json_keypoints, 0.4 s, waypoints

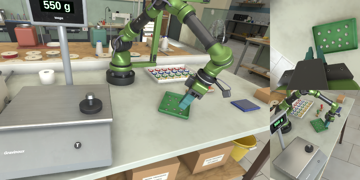R 405 148 71, -23 -27 -94, -75 66 0, 16. Camera 821 -233 412, -81 33 -49, 34 94 7
{"arm": {"points": [433.2, 180.1, 183.5, 419.0, 136.0, 71.3, 391.8, 159.9, 71.2]}}

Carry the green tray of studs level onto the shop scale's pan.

{"arm": {"points": [430.4, 177.6, 134.2, 416.6, 133.4, 22.0, 389.2, 157.0, 21.9]}}
